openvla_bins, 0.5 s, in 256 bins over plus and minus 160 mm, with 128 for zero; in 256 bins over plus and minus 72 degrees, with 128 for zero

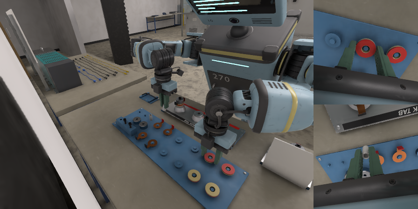R 35 0 701, 7 84 55, 67 37 -64, 13. L 180 172 521, 8 84 54, 68 35 -64, 37. Base. Camera 1347, -7 -84 -54

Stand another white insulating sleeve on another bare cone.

213 136 104 128 128 128 21 128 128 128 128 128 128 73 128 128 128
